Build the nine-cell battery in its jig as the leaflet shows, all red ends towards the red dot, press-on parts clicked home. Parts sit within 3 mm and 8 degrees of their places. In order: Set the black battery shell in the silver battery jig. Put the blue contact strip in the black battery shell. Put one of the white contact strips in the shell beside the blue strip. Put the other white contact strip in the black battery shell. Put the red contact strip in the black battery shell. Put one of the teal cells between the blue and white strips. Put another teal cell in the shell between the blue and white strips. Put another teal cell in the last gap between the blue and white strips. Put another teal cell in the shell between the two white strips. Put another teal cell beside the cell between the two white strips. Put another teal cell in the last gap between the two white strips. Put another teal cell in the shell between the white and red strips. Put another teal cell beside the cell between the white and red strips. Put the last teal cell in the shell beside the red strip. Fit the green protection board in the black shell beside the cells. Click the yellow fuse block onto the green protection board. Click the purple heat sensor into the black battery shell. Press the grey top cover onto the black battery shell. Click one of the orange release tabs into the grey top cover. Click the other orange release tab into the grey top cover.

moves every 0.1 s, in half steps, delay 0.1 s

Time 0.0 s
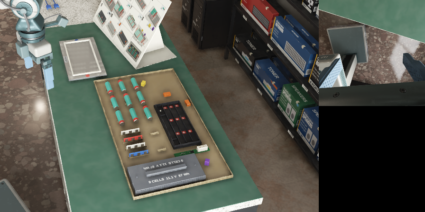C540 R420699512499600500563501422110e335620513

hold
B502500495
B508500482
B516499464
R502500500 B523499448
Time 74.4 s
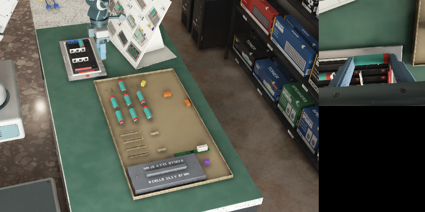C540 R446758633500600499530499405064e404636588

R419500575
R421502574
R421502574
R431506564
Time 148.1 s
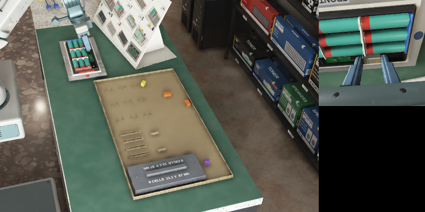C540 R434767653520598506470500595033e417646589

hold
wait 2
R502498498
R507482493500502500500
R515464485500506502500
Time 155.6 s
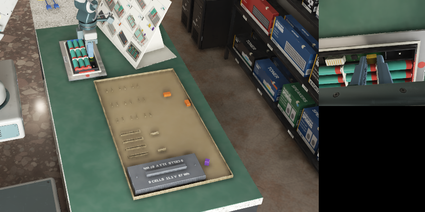C540 R439765636500600500529500404017e404638593

R500510500
R500512498
R500512500
R500516500
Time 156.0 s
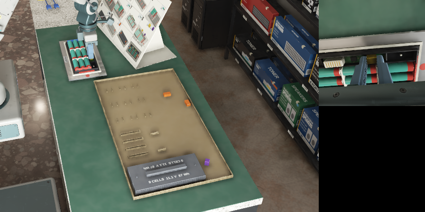C540 R439767636500600500529500404017e404639594

R500520500
R500524500
R500528498
R500532498
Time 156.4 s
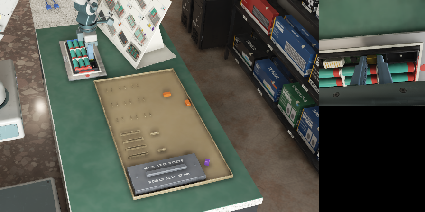C540 R439768636501600500529500404017e405639594

R502502502
R500502500
hold
hold
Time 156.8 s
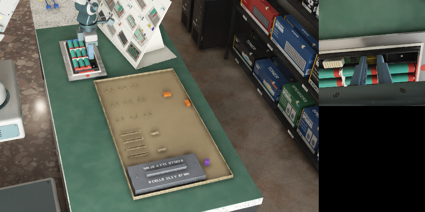C540 R439768636500600500529500404017e405640594

hold
hold
R500500500
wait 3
R500500500500500500513
hold
hold
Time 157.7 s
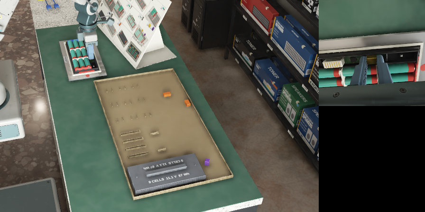C540 R439768636500600500529500404030e405639594

hold
R500498498
R503484493
R510468486500502500500
R531464459500506498500
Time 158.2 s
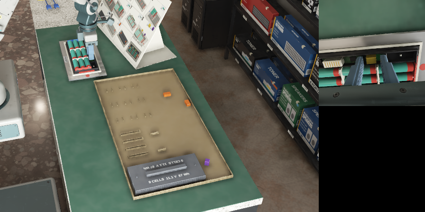C540 R439766636500600500529500404030e404639593

R554470433499508496500
R567482416499510496500
R569490412499510496500
R569496412499510496500
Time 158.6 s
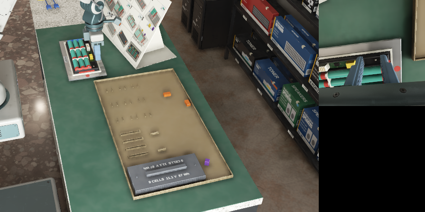C540 R450760621502600500523499403030e406634583

R571496411499510496500
R571498411499512496500
R571500411499512496500
R569500412499510496500
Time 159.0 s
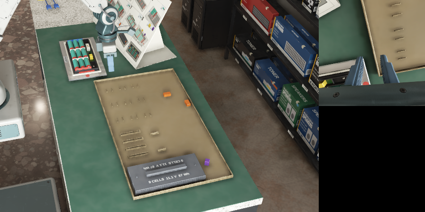C540 R463759605505600499516498401030e410634577

R569500412499510494500
R569500412499510494500
R569500412499510496500
R571498411499510496500
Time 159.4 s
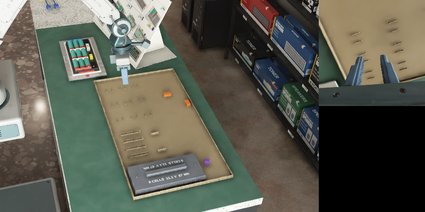C540 R478759586508600498508498400030e417636569

R571500411499512496500
R569500414499512494500
R569500412499510494500
R569498412499510494500
